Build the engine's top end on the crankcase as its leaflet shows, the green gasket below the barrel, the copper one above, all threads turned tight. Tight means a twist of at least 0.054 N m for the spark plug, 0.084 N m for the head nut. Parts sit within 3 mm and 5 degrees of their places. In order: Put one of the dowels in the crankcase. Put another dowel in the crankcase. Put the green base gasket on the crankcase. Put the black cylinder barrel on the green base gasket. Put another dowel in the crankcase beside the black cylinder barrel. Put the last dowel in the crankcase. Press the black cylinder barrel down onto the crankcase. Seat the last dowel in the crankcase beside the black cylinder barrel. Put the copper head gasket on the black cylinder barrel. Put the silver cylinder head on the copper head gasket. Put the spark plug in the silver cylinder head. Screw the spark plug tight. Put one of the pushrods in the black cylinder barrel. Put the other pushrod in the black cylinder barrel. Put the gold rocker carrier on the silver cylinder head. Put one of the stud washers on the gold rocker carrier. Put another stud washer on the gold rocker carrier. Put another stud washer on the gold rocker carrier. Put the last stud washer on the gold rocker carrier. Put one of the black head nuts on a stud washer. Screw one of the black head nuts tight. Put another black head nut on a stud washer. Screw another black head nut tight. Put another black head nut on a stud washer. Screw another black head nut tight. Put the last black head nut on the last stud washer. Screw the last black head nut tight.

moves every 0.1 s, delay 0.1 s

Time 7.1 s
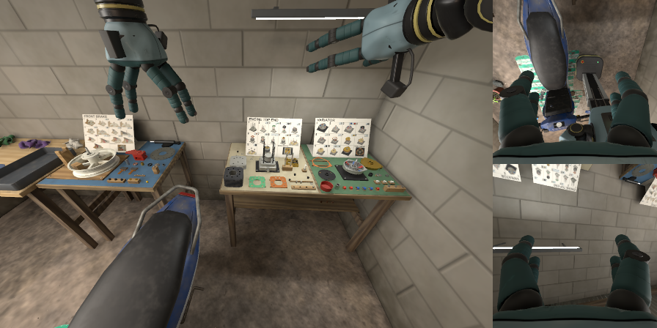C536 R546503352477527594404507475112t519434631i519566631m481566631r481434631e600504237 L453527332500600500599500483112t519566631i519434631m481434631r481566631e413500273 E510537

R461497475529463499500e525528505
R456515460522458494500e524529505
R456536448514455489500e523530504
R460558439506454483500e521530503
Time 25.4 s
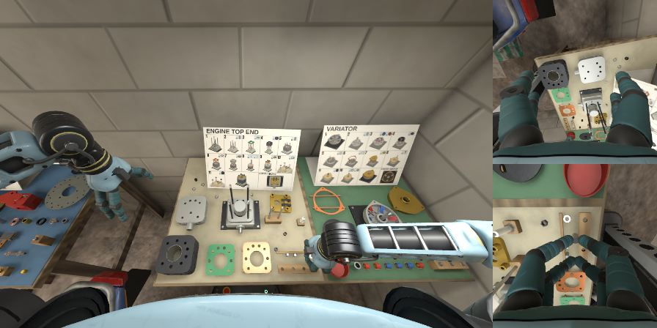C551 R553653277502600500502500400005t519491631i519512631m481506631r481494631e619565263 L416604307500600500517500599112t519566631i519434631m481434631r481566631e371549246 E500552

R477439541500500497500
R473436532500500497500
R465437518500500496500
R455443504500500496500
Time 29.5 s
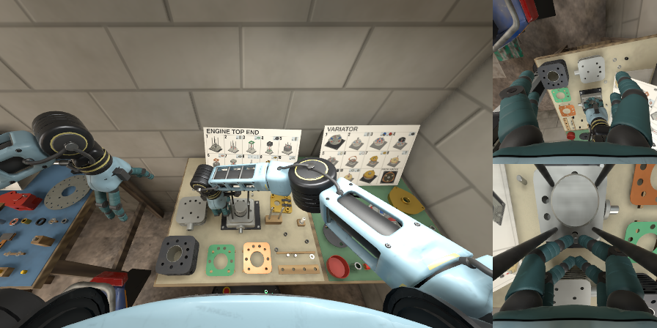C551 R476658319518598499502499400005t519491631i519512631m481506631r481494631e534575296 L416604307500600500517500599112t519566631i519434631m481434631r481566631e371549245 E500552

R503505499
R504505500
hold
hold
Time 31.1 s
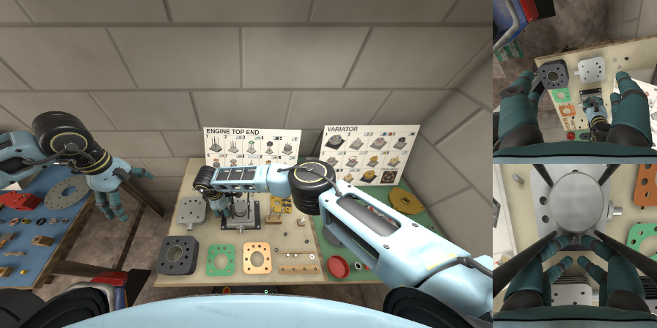C551 R477661319518598499502498400016t519485631i519517631m481513631r481487631e534577296 L416604307500600500517500599112t519566631i519434631m481434631r481566631e371549245 E500552

R501495499
R501486499
R501475499t500499500m500501500r500499500
R500464499
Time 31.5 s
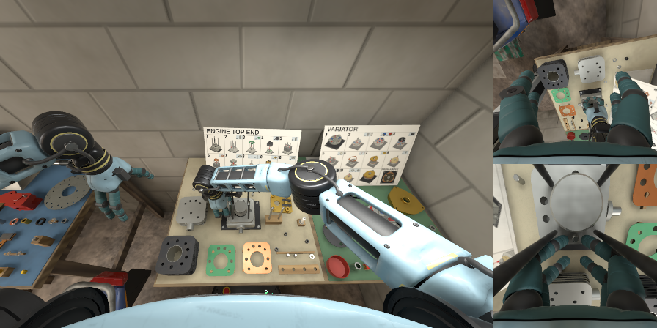C551 R477659319518598499502498400017t519484631i519517631m481516631r481484631e534576296 L417604307500600500517500599112t519566631i519434631m481434631r481566631e371549245 E500552

R498453499
R494442499
R492433500500500500500
R492428501500499500500
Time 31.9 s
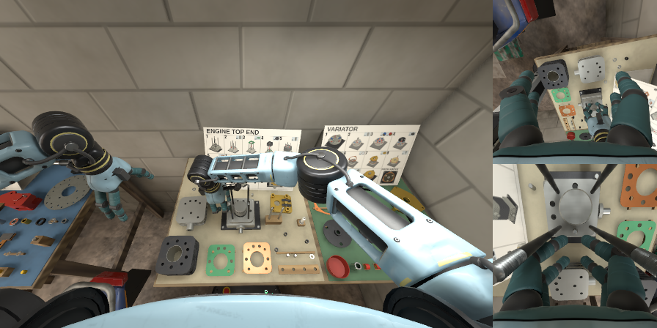C551 R476646319518598499502499400018t519483631i519517631m481517631r481484631e537569300 L416604307500600500517500599112t519566631i519434631m481434631r481566631e371549245 E500552

R501429507500497501500
R515436517500493503500
R532450528501490504500
R546469537501487506500
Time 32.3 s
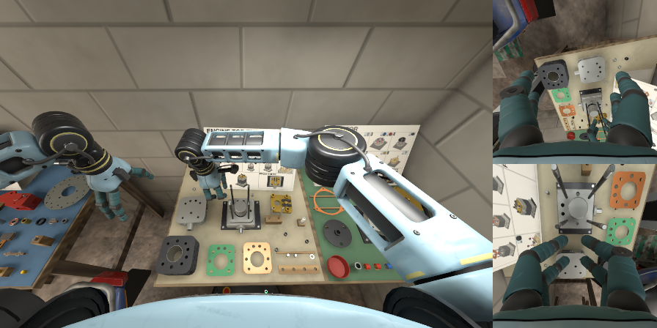C551 R476623322516599500505499400018t519483631i519517631m481517631r481484631e541558303 L417604307500600500517500599112t519566631i519434631m481434631r481566631e372549245 E500552

R555488542502485507500
R558505543502484507500
R555523538502485507500
R547540531501487506500
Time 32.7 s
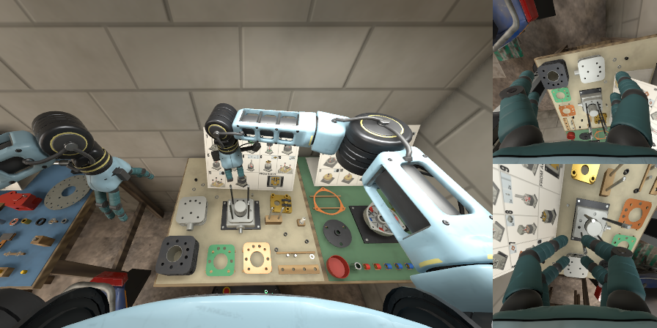C551 R491616335508600504521502402018t519483631i519517631m481517631r481484631e558554305 L416604307500600500517500599112t519566631i519434631m481434631r481566631e371549245 E500552

R537555522501489505500
R527565514501491504500
R520571508501492504500
R517573504501493503500
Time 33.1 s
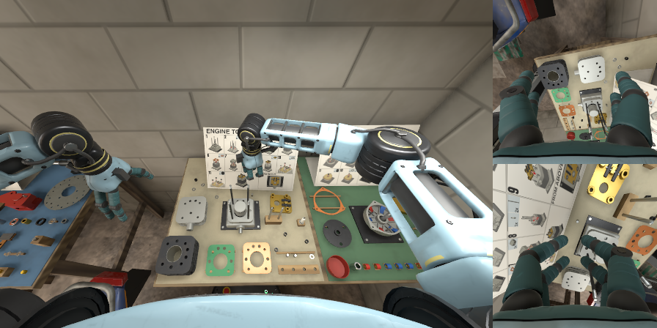C551 R504632344501600505534504406018t519483631i519517631m481517631r481484631e568562304 L416604307500600500517500599112t519566631i519434631m481434631r481566631e371549245 E500552

R515570503501494503500
R512565501502495503500
R508554500
R505543500
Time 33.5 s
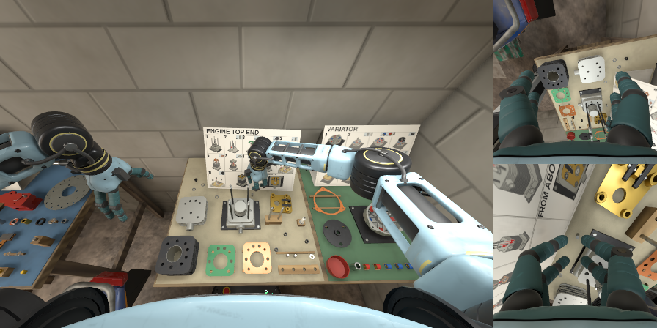C551 R508655346497600505541505409018t519483631i519516631m481517631r481484631e568573301 L416604307500600500517500599112t519566631i519434631m481434631r481566631e371549245 E500552

R502528499
R500515499
hold
hold
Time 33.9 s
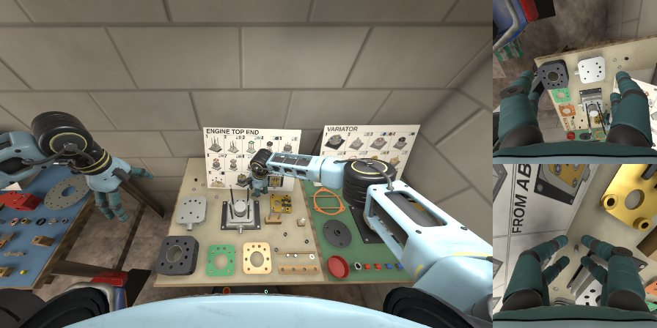C551 R510667346496600506542507409018t519483631i519517631m481517631r481484631e565578299 L416604307500600500517500599112t519566631i519434631m481434631r481566631e371549245 E500552

hold
hold
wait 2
R501506498500499500500
R502513498
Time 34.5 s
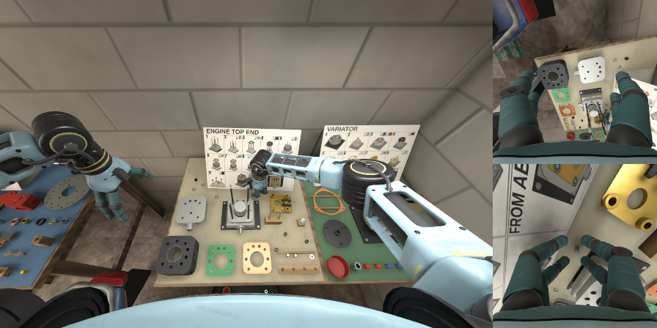C551 R509667346496600506542507409018t519483631i519517631m481517631r481484631e565579299 L416604307500600500517500599112t519566631i519434631m481434631r481566631e371549245 E500552

R502518498
R502518499
R501512499
hold
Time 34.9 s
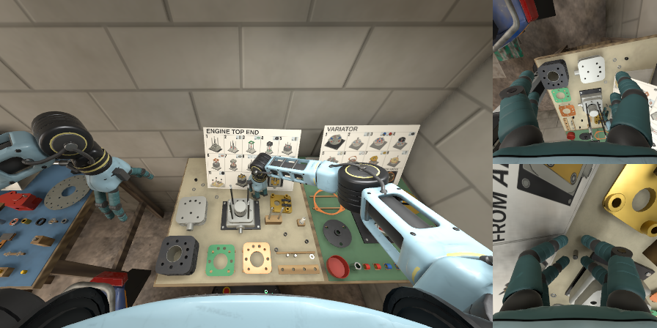C551 R510672346496600506542507410018t519483631i519517631m481517631r481484631e563581298 L416604307500600500517500599112t519566631i519434631m481434631r481566631e371549245 E500552

R501502499500500500500
Rt500504500i500496500m500495500r500505500
hold
Ri500496500
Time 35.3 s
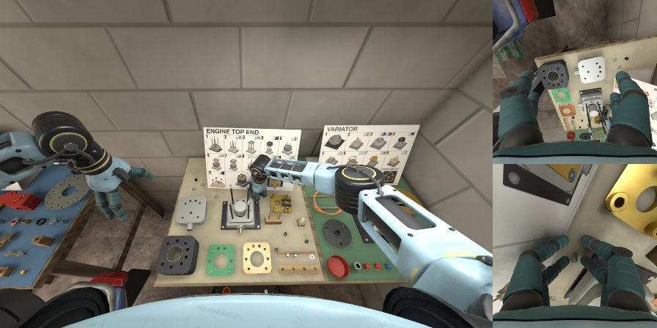C551 R510674346496600506542507410015t519484631i519516631m481516631r481484631e562582298 L416604307500600500517500599112t519566631i519434631m481434631r481566631e371549245 E500552

Rt500504500i500496500m500495500r500505500
Ri500496500m500495500r500505500
Rt500504500i500496500m500500499r500501500
Rt500504501i500496501m500501500r500499500
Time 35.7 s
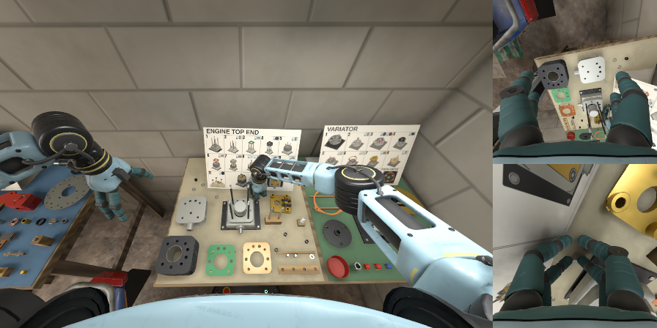C551 R510674346496600506542507410006t518489631i519511631m481512631r481488631e562582298 L416604307500600500517500599112t519566631i519434631m481434631r481566631e371549245 E500552

Rt500504500i500496500
Rt500504500i500495500
Rt500501499i500497498m500496498r500505498
R501499499t500505498i500492496m500490496r500512496
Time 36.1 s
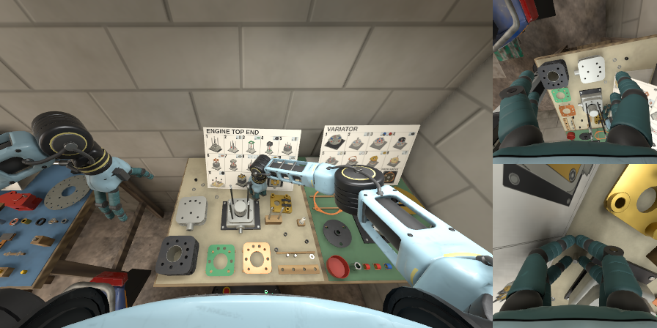C551 R510674346496600506542507410000t518493631i519508631m481513631r481487632e562582298 L416604307500600500517500599112t519566631i519434631m481434631r481566631e371549245 E500552

Rt500503499i500495498m500493498r500508498
Rt500503499
Rr500506498
hold
